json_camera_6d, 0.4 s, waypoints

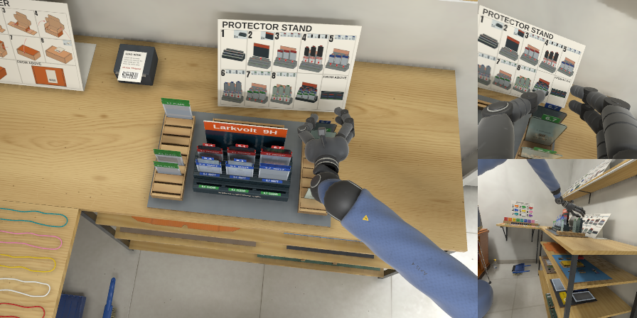R 245 -113 1259, 14 -69 71, 96 -7 -25, 44, tips 0 -34 177, 15 33 178, -15 33 178. Base. Camera 2200, 0 -36 -93
{"arm": {"position": [0.245, -0.113, 1.259], "rotation": [-0.224, -0.720, -0.657, 0.965, -0.069, -0.253], "gripper": 0.044, "thumb": [0.000, -0.034, 0.177], "index": [0.015, 0.033, 0.178], "middle": [-0.015, 0.033, 0.178]}, "base": [0.000, 0.000, 0.000]}

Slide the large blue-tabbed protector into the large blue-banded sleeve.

{"arm": {"position": [0.243, -0.109, 1.275], "rotation": [-0.223, -0.714, -0.664, 0.965, -0.067, -0.253], "gripper": 0.040, "thumb": [0.000, -0.031, 0.177], "index": [0.015, 0.031, 0.178], "middle": [-0.015, 0.031, 0.178]}, "base": [0.000, 0.000, 0.000]}
